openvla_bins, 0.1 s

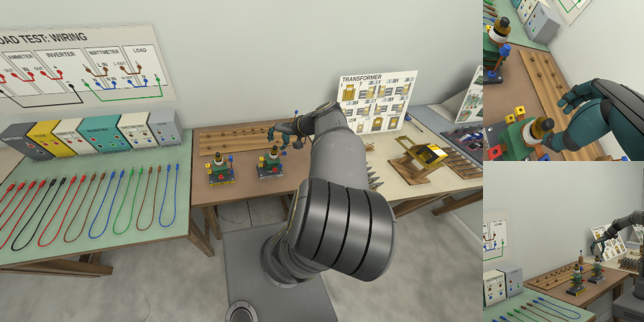R 131 -66 599, -7 57 82, -62 -66 41, 41, tips 13 14 105, 20 68 105, 5 66 105. Base. Head -10 52. Camera 613, 0 -62 -79

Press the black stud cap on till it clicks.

128 129 129 125 130 127 79 128 127 128 128 128 128 128 128 128 128 128 128 128 128
